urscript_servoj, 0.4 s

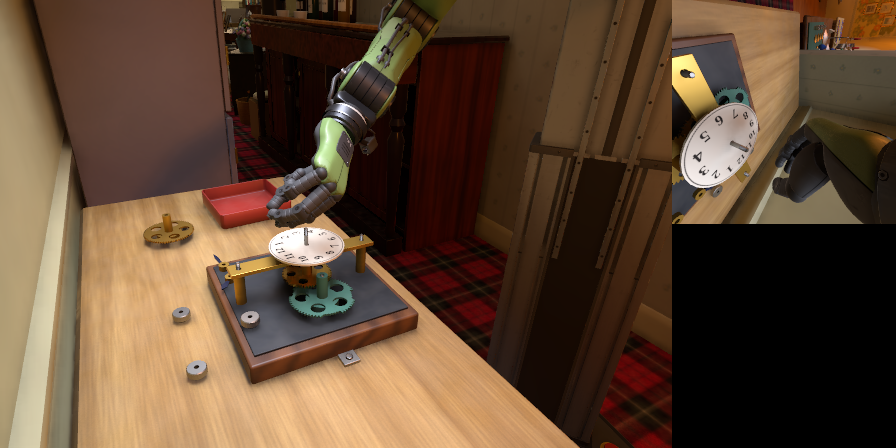R joints -26 38 107 -26 -37, 420 -394 175, 54 -65 -53, 68 71 -18, 13, tips 15 32 124, 23 60 125, 6 61 125, -10 41 65. Torso joints 882. Base. Camera 874 -67 430, -79 -42 -44, -47 88 1
servoj([-0.4498, 0.6675, 1.8751, -0.4546, -0.6448])
rq_move(220)
set_thumb([0.015, 0.032, 0.124])
set_index([0.023, 0.060, 0.125])
set_middle([0.006, 0.061, 0.125])
set_ring([-0.010, 0.041, 0.065])
set_torso([0.882])
set_base([0.000, 0.000, 0.0000])

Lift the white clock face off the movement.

servoj([-0.6216, 0.8008, 1.8640, -0.1904, -1.0539])
rq_move(224)
set_thumb([0.015, 0.033, 0.125])
set_index([0.024, 0.061, 0.125])
set_middle([0.006, 0.061, 0.126])
set_ring([-0.010, 0.041, 0.066])
set_base([0.000, 0.000, -0.0001])
